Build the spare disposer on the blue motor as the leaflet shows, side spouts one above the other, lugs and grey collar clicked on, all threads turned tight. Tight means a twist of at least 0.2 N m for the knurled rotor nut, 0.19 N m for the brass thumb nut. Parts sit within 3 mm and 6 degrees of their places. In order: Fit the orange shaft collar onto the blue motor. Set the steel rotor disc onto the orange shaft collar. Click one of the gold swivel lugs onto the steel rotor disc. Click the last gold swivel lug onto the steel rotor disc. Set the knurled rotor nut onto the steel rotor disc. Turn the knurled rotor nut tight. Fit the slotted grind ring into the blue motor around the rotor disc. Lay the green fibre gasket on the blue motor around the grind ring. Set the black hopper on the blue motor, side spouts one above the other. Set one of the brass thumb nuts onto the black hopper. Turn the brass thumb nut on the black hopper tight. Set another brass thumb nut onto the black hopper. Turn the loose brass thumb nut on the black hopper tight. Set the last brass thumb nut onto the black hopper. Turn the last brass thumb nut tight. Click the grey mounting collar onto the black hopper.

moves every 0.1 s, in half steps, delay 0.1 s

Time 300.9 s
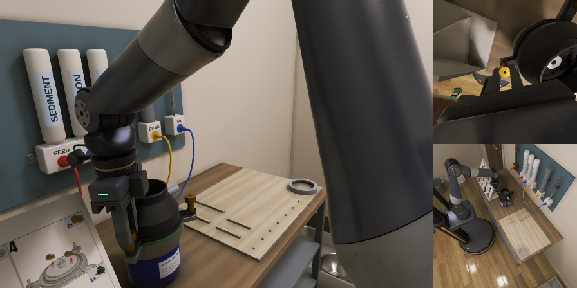C517 R459576351502600500508500600022e514472308

hold
hold
R502500501500500500511
hold
hold
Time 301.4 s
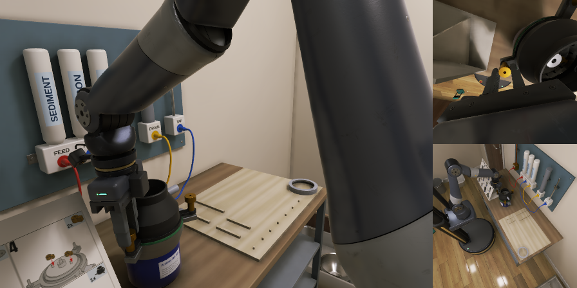C517 R459576351502600500509500600033e514472308

hold
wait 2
R501478498
R504458500500502504500
R521446507501502522500
R539446516501504542500
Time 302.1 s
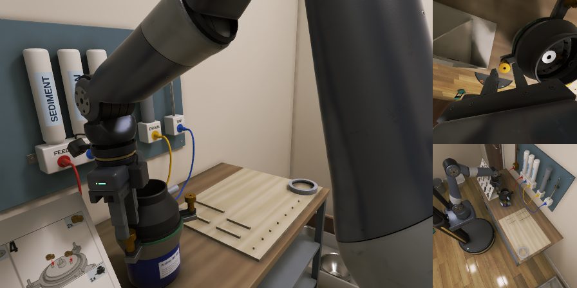C517 R460569352495600500510500599033e521469305

R566468524499506555500
R588496534499510559500
R596510546505516555500
R596514555511520547500
R598518565516524538500
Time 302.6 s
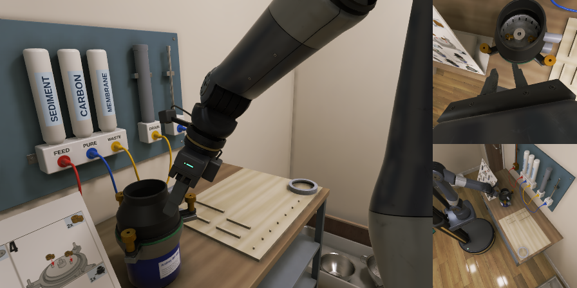C517 R483566362447585508522504598033e539465296

R599520572517526530500
R600522579518528524500
R599522583518528517500
R598524584517526512500
R599526587516526509500
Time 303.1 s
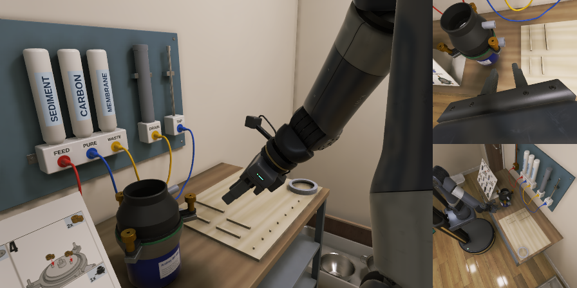C517 R511572383437568537546495588033e545467308

R596526588512526508500
R595526590508526506500
R593526589506526505500
R594526587505526504500
R594526587500526504500
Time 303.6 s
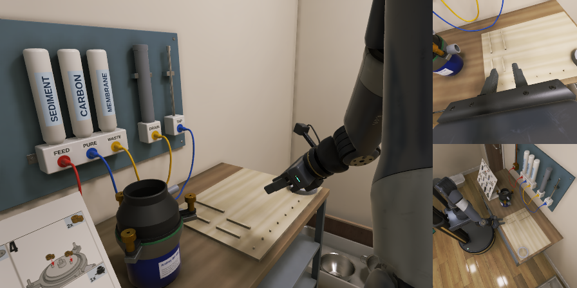C517 R538580407445561557568492573033e556475327

R592526588498524504500
R593528589498524504500
R594528587500524504500
R592528586500524504500
R590528587500522504500
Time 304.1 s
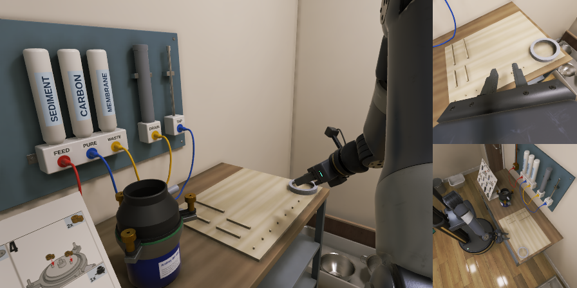C517 R565587430457560568583496556033e568487341

R582528586500518504500
R570528578502516505500
R547530566502510505500
R525530551503506503500
R507528538
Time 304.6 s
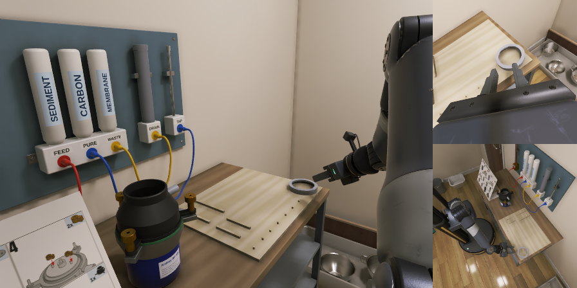C517 R583596449463557573589500545033e577503353

R496524527
R495514515500500500500
R497508507
R497504503
hold
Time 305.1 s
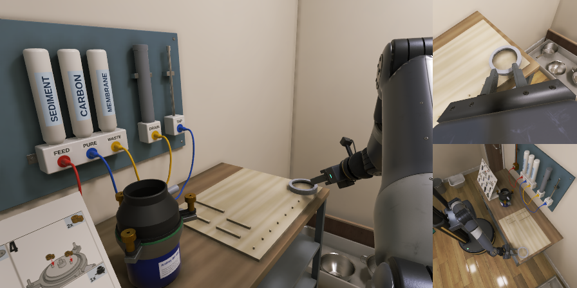C517 R582600454463557573589500545033e577507356

hold
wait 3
R495498496
hold
hold
hold
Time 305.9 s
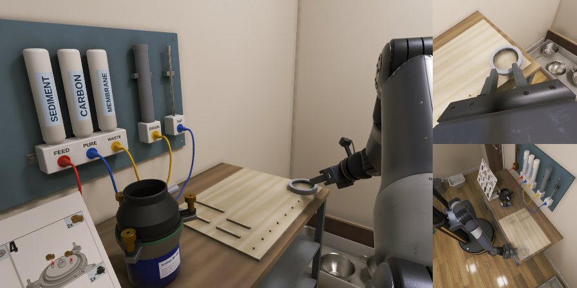C517 R582600453463557573589500545033e577507356

R498498499500500500540
R498498499500500500540
R499498497500500500540
R499498497500500500540
R501498498500500500540
R500498500500500500540
